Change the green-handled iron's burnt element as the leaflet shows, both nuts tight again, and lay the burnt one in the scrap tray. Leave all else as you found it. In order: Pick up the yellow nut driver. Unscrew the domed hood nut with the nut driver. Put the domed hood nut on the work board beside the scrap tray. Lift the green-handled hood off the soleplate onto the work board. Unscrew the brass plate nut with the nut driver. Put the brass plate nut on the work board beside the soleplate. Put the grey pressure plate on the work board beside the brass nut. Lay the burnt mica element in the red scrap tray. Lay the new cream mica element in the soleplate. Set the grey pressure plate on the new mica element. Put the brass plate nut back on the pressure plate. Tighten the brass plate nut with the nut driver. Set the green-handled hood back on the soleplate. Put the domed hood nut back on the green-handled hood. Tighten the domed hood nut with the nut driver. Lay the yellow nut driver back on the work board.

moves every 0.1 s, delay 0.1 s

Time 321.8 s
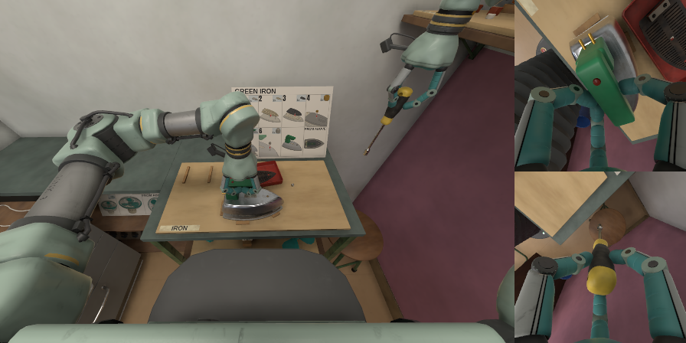C548 R595556363500600500594500534025t500481645i519510646m482510646e605508294 L487606325499600497502503600019t500532634i507492628m494492629e418557322

Li495519489m506519488
hold
Li496518490m505519488
hold
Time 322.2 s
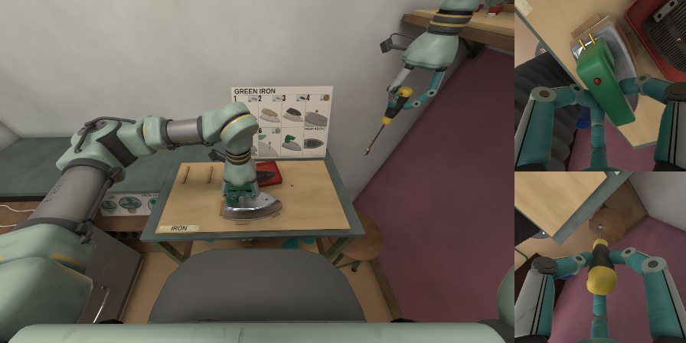C548 R594556363500600500594500534025t500481645i519510646m482510646e605508293 L486610325499600497502503600019t500533634i507493628m494493629e417560321

L499499499
L499501499
L499503499499500499500
L499504499
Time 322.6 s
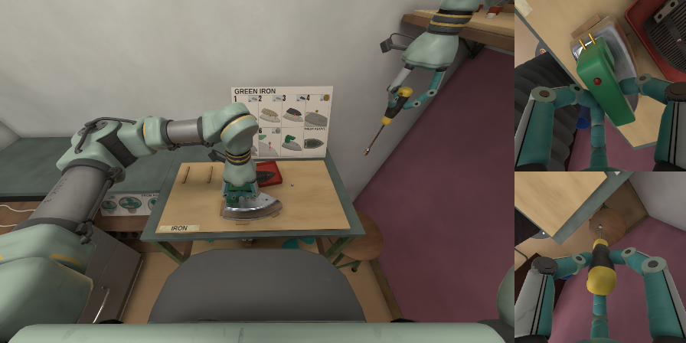C548 R594556363500600500594500534025t500481645i519510646m482510646e605508294 L486610325499600497502504600019t500533634i507493628m494493629e417560321

L499504499m505518489
L499503498
L499503498
L499502498
